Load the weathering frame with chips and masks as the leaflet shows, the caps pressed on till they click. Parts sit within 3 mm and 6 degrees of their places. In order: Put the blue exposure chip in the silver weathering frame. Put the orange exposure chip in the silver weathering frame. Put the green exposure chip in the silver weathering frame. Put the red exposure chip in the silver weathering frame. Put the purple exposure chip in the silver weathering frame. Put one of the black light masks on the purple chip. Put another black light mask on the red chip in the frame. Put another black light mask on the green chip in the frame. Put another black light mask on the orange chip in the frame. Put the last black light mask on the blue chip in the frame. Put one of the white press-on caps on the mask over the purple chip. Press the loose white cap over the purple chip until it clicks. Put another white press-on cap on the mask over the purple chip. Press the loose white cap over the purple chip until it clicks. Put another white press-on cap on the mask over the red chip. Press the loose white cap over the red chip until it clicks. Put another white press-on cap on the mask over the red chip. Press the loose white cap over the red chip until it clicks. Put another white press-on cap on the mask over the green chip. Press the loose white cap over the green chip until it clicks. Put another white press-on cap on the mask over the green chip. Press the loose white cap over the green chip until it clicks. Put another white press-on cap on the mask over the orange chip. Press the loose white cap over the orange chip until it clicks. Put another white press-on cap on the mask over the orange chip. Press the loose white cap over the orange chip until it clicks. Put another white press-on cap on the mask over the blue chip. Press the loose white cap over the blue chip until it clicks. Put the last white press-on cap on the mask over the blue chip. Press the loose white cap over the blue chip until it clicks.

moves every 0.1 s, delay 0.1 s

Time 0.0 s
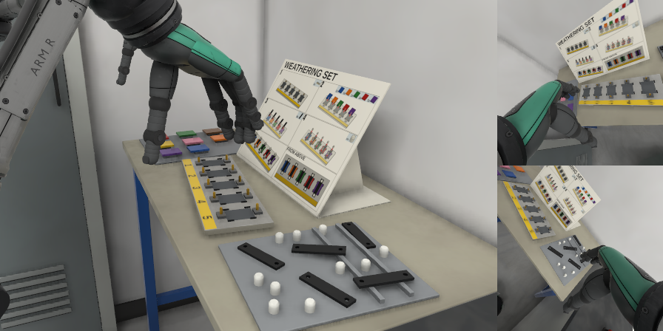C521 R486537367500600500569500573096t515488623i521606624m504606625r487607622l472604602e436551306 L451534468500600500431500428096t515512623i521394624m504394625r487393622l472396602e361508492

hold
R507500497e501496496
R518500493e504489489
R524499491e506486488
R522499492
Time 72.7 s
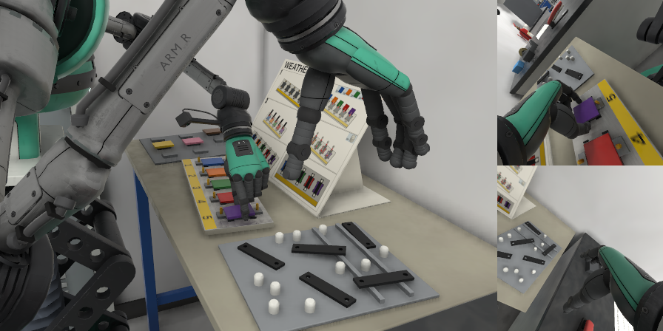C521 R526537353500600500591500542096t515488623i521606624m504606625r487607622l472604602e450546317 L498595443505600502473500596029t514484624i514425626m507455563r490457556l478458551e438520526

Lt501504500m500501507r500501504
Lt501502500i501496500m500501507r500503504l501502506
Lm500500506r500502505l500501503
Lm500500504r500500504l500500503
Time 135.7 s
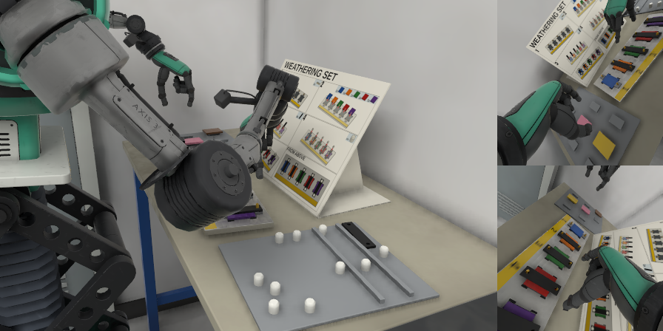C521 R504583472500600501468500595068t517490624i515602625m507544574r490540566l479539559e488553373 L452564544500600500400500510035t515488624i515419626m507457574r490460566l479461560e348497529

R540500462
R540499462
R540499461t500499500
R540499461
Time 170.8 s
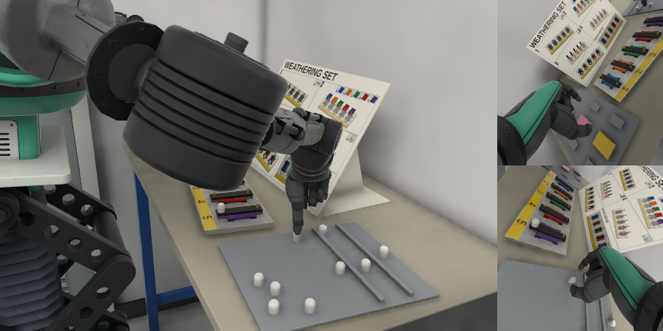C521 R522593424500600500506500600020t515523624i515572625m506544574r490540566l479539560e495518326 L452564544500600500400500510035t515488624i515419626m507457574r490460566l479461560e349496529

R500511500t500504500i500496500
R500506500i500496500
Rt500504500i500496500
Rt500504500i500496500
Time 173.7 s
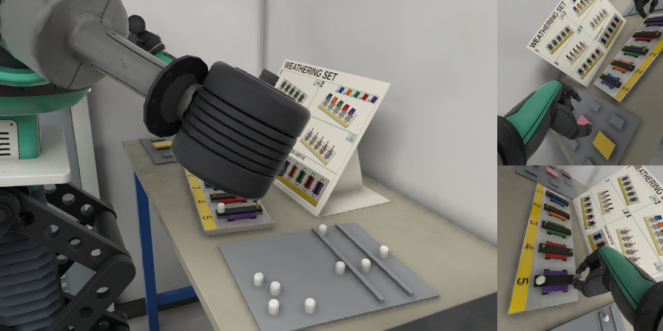C521 R504588446500600500523500597002t515535624i516559625m507545563r490542556l478542551e500525339 L452564543500600500400500510035t515488624i515419626m507457574r490460566l479461560e349496529

hold
R500501500
R499502499
R499504499
R499504499
R500504500
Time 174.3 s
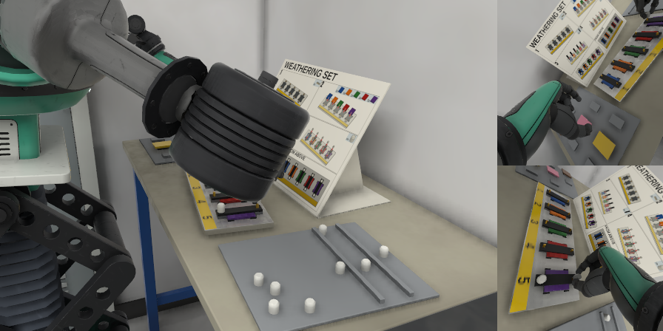C521 R504590446500600500523500597002t515535624i516559625m507545563r490542556l478542551e500526339 L452564544500600500400500510035t515488624i515419626m507457574r490460566l479461560e349496529

R500503500t502511497r499501500
R500503500
R500502500
R500503500
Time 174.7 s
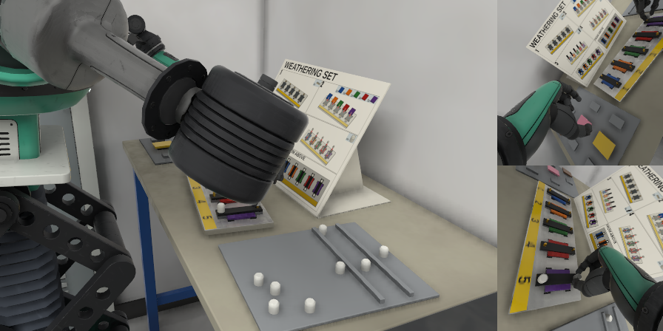C521 R504591446500600500523500597002t515535624i516560625m507545563r490543556l478542551e500526339 L452564544500600500400500510035t515488624i515419626m507457574r490460566l479461560e349496529

R500505500
R500505500
R500502500
R500499500
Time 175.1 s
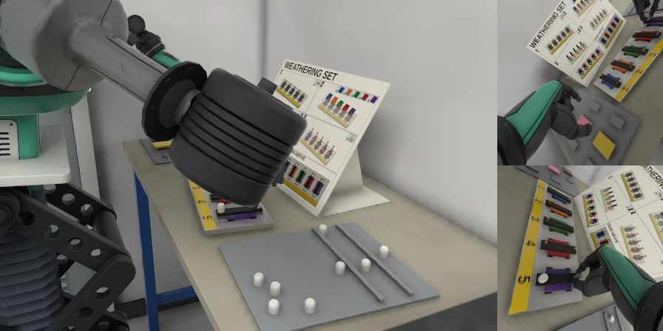C521 R504592446500600500523500597002t516535624i516559625m507545563r490543556l478542551e500527339 L452564543500600500400500510035t515488624i515419626m507457574r490460566l479461560e349496529

hold
hold
hold
hold
hold
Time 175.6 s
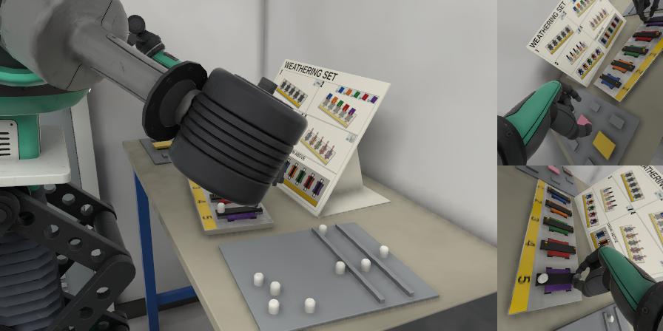C521 R504592446500600500523500597002t516535624i516560625m507545563r490543556l478542551e500527339 L452564544500600500400500510035t515488624i515419626m507457574r490460566l479461560e349496529

Rt501506498i500493498
Rt500501500i500499500
Rt500499500i500501500
Rt500499500i500501500
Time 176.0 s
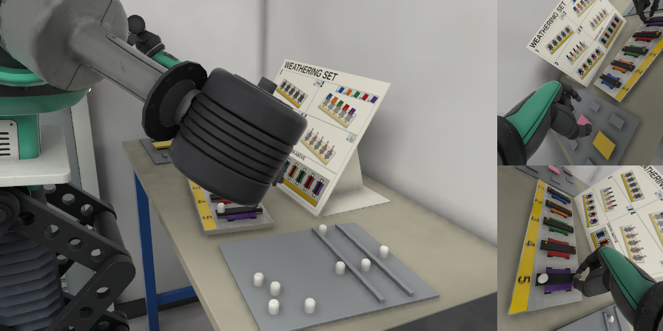C521 R504592446500600500523500597004t515534624i516560626m507545563r490543556l478542551e500527339 L452564544500600500400500510035t515488624i515419626m507457574r490460566l479461560e349496529

R500499500t500498500i500502500
R500498500t500498500i500503500
R500492499t500498500
R500488497t500498500i500501500m500498503r500498503l500499503
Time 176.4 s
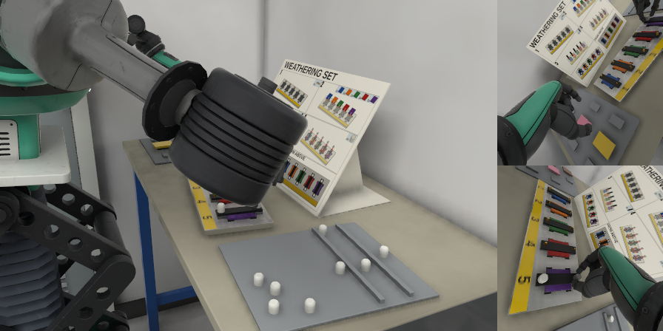C521 R504592446500600500523500597007t515532624i516563626m507545563r490543556l478542551e500527339 L452564544500600500400500510035t515488624i515419626m507457574r490460566l479461560e349496529

R500489493m500499504r500499503
R500493489i499500500m500499507r500498506l501498506
R500498490t500499500r500500504l501499503
R500502494m500500503r500500502
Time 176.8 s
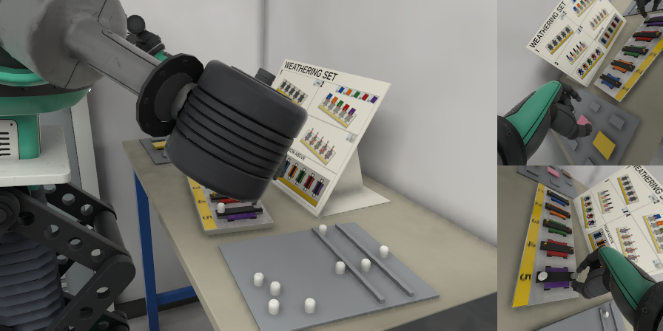C521 R504588443500600500523500597008t515531624i515564626m507544569r490541561l478540555e499524336 L452564544500600500400500510035t515488624i515419626m507457574r490460566l479461560e349496529

R500506497m500500502r500500502l500500502
R501508498m499500502
R501508497r500500502
Rm500500502r500500502l501500502
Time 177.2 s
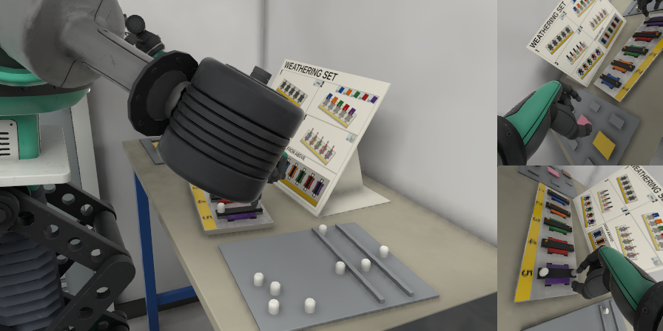C521 R504589443500600501523499597009t515530624i515564625m507544571r490541563l478539558e498524335 L452564544500600500400500510035t515488624i515419626m507457574r490460566l479461560e349496529

R500507497499501501500m500500502
Rm500500502r500499501
Rr500499501
R502501497498498500500t500494500i500507500
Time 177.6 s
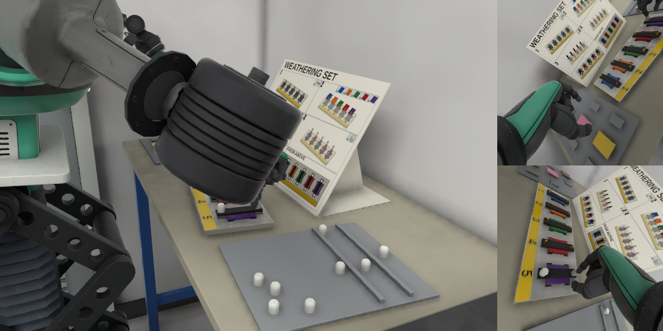C521 R504589443500600502524498597008t515530624i515563625m506543574r490541565l479539559e498524335 L452564544500600500400500510035t515488624i515419626m507457574r490460566l479461560e349496529

R504490496498495500500t500491500i500512500
R512484494499490500500i499512500
R521483492499486501500i499505500
R528489488499483501500i500499500
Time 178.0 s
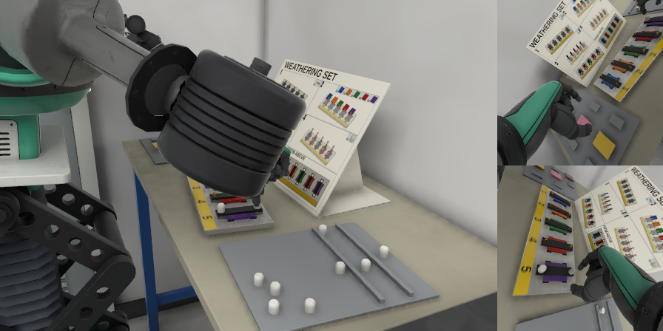C521 R506586441500600501517499599021t515522624i515574625m506544574r490540566l479539559e499521334 L452564544500600500400500510035t515488624i515419626m507457574r490460566l479461560e349496529

R531494487500482500500
R532498487501481500500
R532500487500481500500
R531500488500481500500
